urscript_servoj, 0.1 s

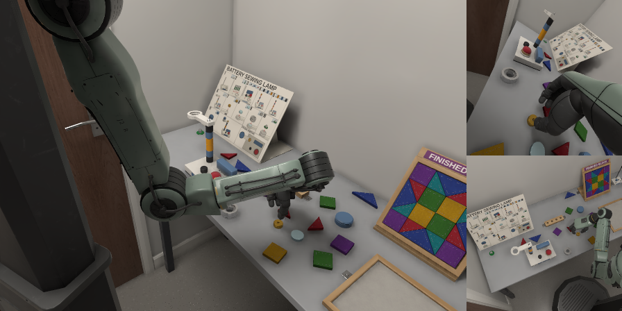R joints 56 8 97 39 -106 -85, 405 -262 67, 1 2 -100, 76 65 2, 34, tips 20 29 149, 31 83 150, 8 83 150, -14 48 80. Torso joints 785. Base. Camera -281 -465 704, 74 39 -54, 47 -88 2
servoj([0.9792, 0.1397, 1.6962, 0.6893, -1.8523, -1.4861])
rq_move(179)
set_thumb([0.020, 0.029, 0.149])
set_index([0.031, 0.083, 0.150])
set_middle([0.008, 0.083, 0.150])
set_ring([-0.014, 0.048, 0.080])
set_torso([0.785])
set_base([0.000, 0.000, 0.0000])

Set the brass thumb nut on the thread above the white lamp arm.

servoj([0.9882, 0.1535, 1.6406, 0.6650, -1.8403, -1.5581])
rq_move(178)
set_base([0.000, 0.000, -0.0003])
